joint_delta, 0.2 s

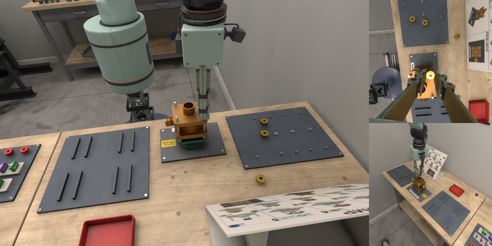R joints 66 38 111 0 30 -53, 316 -654 177, 0 0 -100, -23 -97 0, 26. Torso joints 243. Camera 234 -1087 563, 4 70 -71, 99 -12 -7

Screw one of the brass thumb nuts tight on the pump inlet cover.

R500501500499500711490
